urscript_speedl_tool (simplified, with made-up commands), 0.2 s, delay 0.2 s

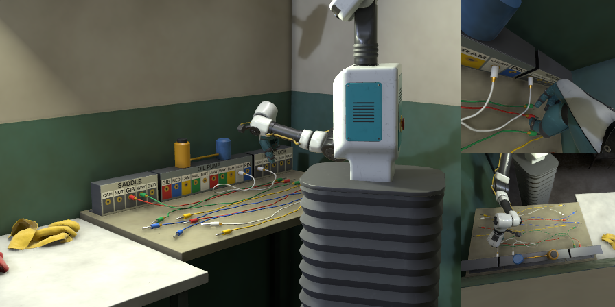R 153 522 2445, 29 96 -1, -16 6 99, 12, tips 15 27 124, 15 66 125, 6 44 74, -10 40 66, -21 39 60. Base. Camera 1442, 0 20 98, 100 1 0

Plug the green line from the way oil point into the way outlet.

speedl(in_tool([-0.038, 0.017, 0.031, -0.26, -0.42, -0.48]), a=5)
rq_move(221)
set_thumb([0.000, 0.000, 0.000])
set_index([0.000, 0.000, 0.000])
set_middle([0.000, 0.000, 0.000])
set_ring([0.000, 0.000, 0.000])
set_little([0.000, 0.000, 0.000])
set_base([0.000, 0.000, 0.00])
